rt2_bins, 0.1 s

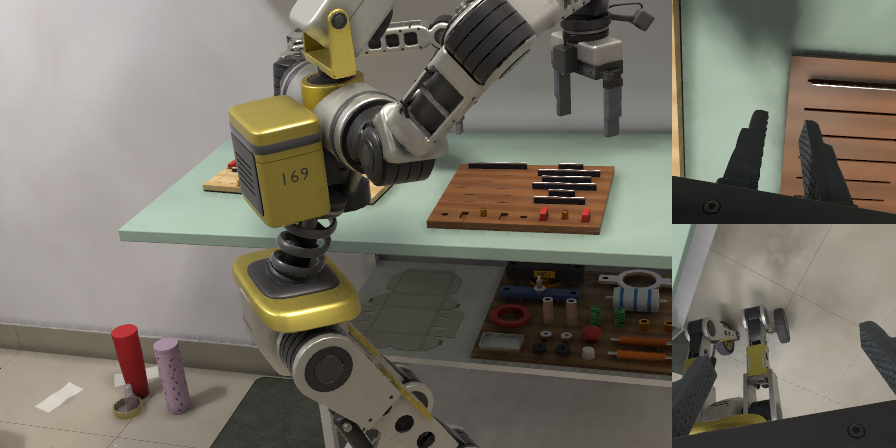R 330 -280 327, 0 0 -100, 0 -100 0, 110. L 416 355 115, 0 0 -100, 64 -76 0, 25. Base. Camera -445 -1434 811, 28 87 -41, 93 -35 -12

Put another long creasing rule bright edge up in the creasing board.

0 128 128 128 128 128 128 0 130 127 127 128 128 116 196 128 128 128
